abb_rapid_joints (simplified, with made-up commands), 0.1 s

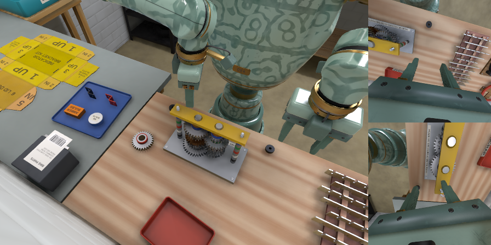R joints 102 26 -100 118 -117 97 -48, 367 -69 197, 0 0 -100, 95 32 0, 56. L joints 113 49 -110 119 126 -95 97, 402 208 220, 0 0 -100, -1 100 0, 56. Torso joints 389. Base. Camera 726 120 625, -50 -30 -81, -49 87 -2
T_ROB_R: MoveAbsJ [101.8,26.3,-100.2,117.6,-116.9,96.8,-47.6], v10, fine, tool0;
T_ROB_R: g_MoveTo 56.5;
T_ROB_L: MoveAbsJ [112.6,49.2,-109.7,119.5,125.7,-94.6,96.6], v10, fine, tool0;
T_ROB_L: g_MoveTo 55.6;
Set_torso [389.4];
Set_base [0.0,0.0,0.0];

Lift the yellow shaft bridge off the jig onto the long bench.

T_ROB_R: MoveAbsJ [100.4,19.4,-98.8,109.2,-117.1,98.0,-40.0], v400, fine, tool0;
T_ROB_L: MoveAbsJ [112.2,49.3,-109.8,119.8,124.8,-94.2,96.7], v30, fine, tool0;
